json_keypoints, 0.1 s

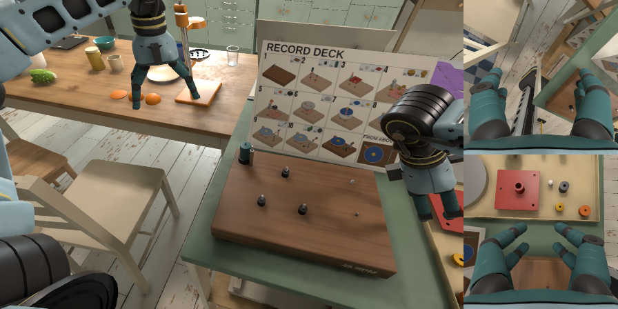R 513 -195 112, 14 -53 -84, -97 -26 0, 40, tips 19 -28 131, 19 28 131, -19 28 131, -19 -28 131. L 468 379 214, 0 0 -100, 71 -70 -1, 112, tips 19 66 131, 19 -66 131, -19 -66 131, -19 66 131. Base. Camera 126 38 492, 62 31 -72, 45 -89 0
{"right": {"points": [496.0, -131.0, 212.4, 541.7, -187.1, 112.1, 483.6, -202.4, 112.2], "thumb": [18.6, -28.0, 131.0], "index": [18.6, 28.3, 130.9], "middle": [-18.6, 27.8, 130.8], "ring": [-18.6, -28.0, 130.9]}, "left": {"points": [468.8, 378.9, 334.4, 515.0, 333.1, 213.9, 421.4, 425.8, 214.8], "thumb": [18.6, 66.1, 131.0], "index": [18.6, -66.1, 131.0], "middle": [-18.6, -66.1, 131.0], "ring": [-18.6, 66.1, 131.0]}, "base": [0.0, 0.0, 0.000]}

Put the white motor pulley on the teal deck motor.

{"right": {"points": [521.9, -206.0, 188.6, 542.1, -274.7, 87.8, 482.7, -266.0, 87.8], "middle": [-18.6, 27.5, 130.4], "ring": [-18.6, -27.2, 130.8]}, "left": {"points": [468.9, 379.0, 334.3, 515.0, 333.3, 213.8, 421.4, 426.0, 214.8], "index": [18.6, -66.2, 131.0]}, "base": [0.0, -0.1, 0.000]}
